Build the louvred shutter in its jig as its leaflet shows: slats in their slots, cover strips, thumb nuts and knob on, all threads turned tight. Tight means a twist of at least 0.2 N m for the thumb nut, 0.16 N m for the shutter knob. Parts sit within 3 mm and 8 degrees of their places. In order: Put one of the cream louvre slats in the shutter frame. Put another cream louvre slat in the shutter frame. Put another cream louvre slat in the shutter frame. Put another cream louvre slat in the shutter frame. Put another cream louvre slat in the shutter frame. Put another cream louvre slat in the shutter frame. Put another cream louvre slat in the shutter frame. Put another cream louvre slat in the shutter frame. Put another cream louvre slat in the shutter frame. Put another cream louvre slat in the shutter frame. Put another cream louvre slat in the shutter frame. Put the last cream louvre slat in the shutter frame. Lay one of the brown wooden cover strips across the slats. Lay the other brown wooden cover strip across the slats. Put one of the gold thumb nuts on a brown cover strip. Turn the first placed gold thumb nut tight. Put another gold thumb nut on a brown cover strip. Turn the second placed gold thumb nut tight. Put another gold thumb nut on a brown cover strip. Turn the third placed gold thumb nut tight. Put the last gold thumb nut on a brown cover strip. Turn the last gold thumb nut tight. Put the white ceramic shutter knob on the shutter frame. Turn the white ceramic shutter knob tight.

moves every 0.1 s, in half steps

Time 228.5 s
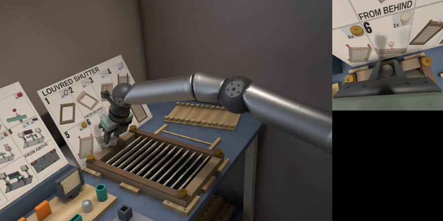C527 R441651502462587531566501575035e544589445

R483502500506474502500
R481502475503470499500
R506500463500480500500
R539498461500492500500e559428535
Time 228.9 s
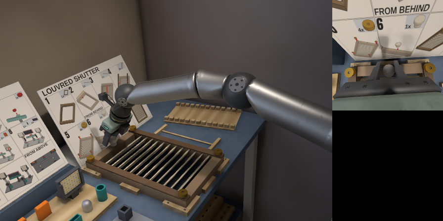C527 R441652498458587527553500585036e547587447

R552498463e559428530
R540498491e540458520
R516498518
R482502536
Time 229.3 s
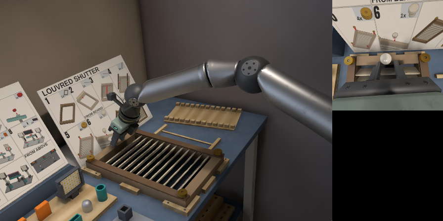C527 R447651497457587526552500586036e555579452

R454502539
R453502533
R467502502
R487502477
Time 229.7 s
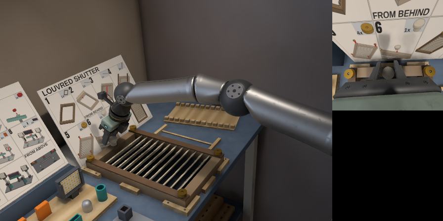C527 R438652500458587526552500585035e545592446

R519498465
R546498461
R549498470
R536498500
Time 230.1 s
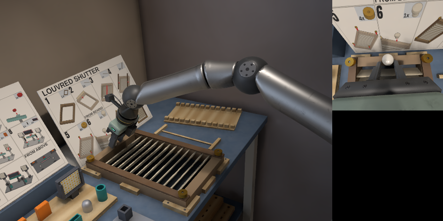C527 R447652495457586527552499585035e554579450

R508498524
R473500537
R450502541
R457502524
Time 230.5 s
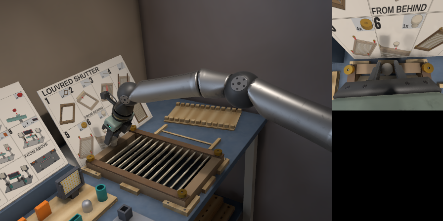C527 R440651501457587525552501586035e548588449

R472502495
R496500471
R527498463e547434527
R549498460
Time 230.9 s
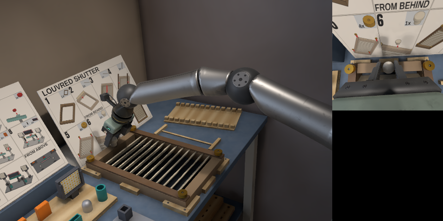C527 R443652497458586527553499585036e549585449

R545498480
R530498509
R498500532
R463502537
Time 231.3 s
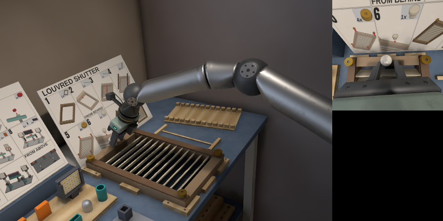C527 R445651498457587525551500586036e554580452

R449502540
R463502516
R478502485
R505498467502500501500
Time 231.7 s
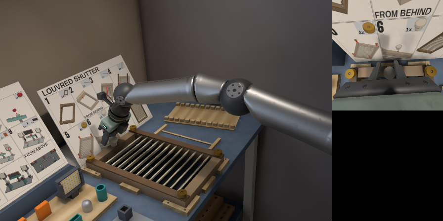C527 R438652499457587526552500585036e545591446

R537498463
R552500463
R541500489e543460522
R520500516
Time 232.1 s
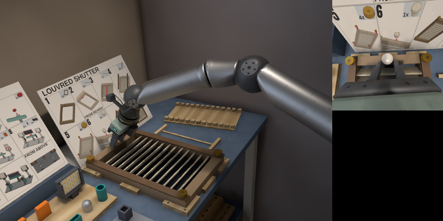C527 R447652496457586527552500585035e555578451

R488500535
R457500538
R451500537
R467500506
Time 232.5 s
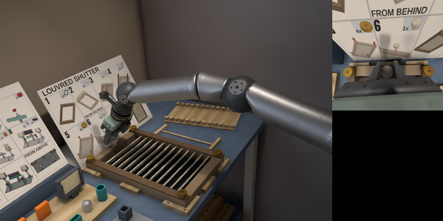C527 R439652501457587525551501586035e547590448

R483500479
R515498464
R545500463
R550500469
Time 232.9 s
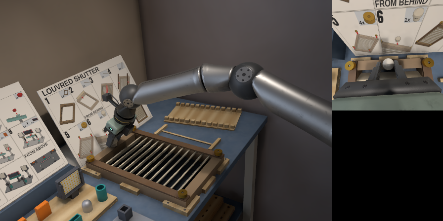C527 R445652496457586527552499585036e551582450

R536500498e536472522
R510500524
R477500538
R451500540
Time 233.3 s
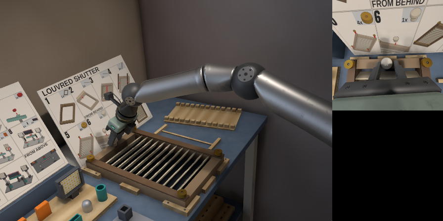C527 R443651499457587525551501586036e553583451

R455502527
R471500497
R493500471
R525498464
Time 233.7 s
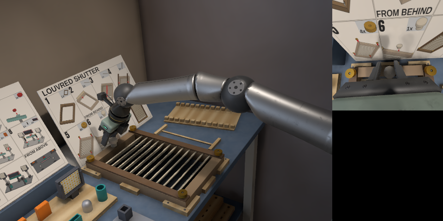C527 R440652499457586527552499585036e546590447

R550500462
R547500477
R532500507
R501500530
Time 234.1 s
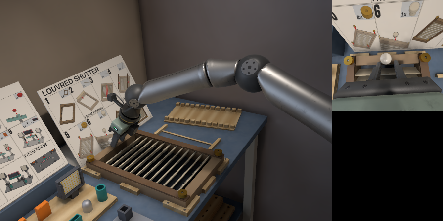C527 R448652497457586526552500586036e555578452

R466500535
R449500540
R457502521
R472502491
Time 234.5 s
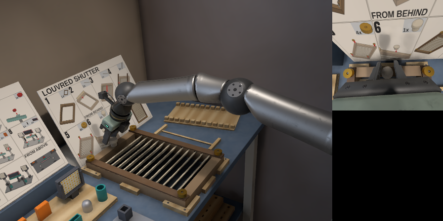C527 R439652501457587526552500586035e545591447

R502500468
R535498463e552428530
R556500461e562422533
R546502483
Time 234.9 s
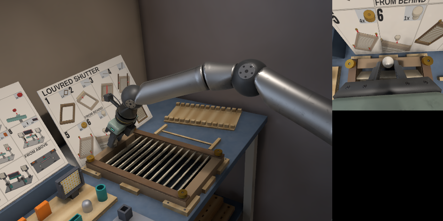C527 R446652495457586527552499585035e553580451

R527500511
R491500535
R460500538
R448502537
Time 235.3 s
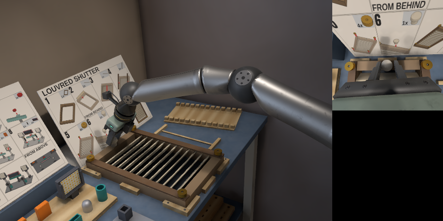C527 R442651500457587524551501586036e551585451

R459504514
R478504485
R512498465
R543498462
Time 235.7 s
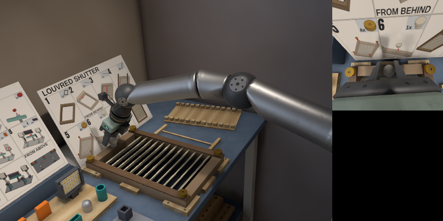C527 R441651498457586527552499585036e547588448

R555500465
R542502492e540466523
R516504516
R484504520
